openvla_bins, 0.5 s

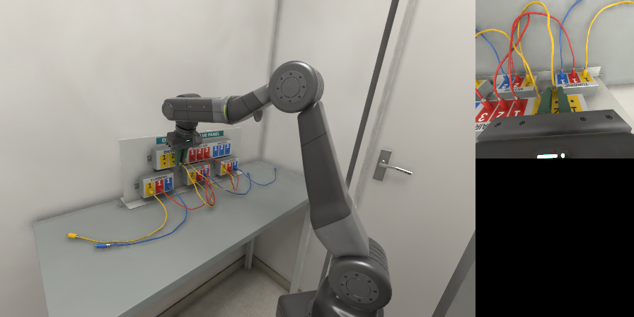R -220 12 812, -29 82 50, -70 17 -69, 11. Base. Camera 1298, 8 -95 -31

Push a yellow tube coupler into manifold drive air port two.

124 130 132 128 128 128 1 128 128 128
